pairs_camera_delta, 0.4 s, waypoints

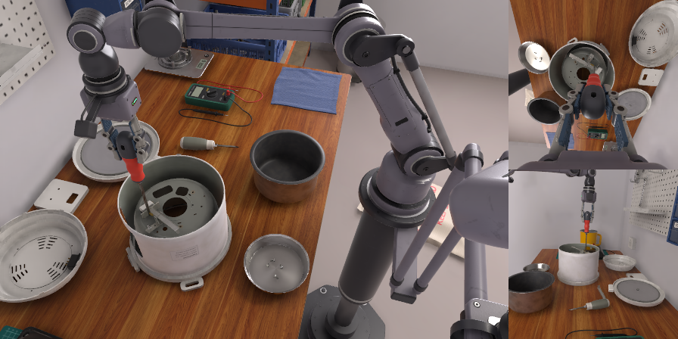R -228 -34 739, 1 67 74, -98 -14 15, 33. Camera 868, 0 -66 -75

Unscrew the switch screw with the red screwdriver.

position x=+1 y=+3 z=-8 rotation rx=+0.0 ry=+5.7 rz=+6.7 grip=-33
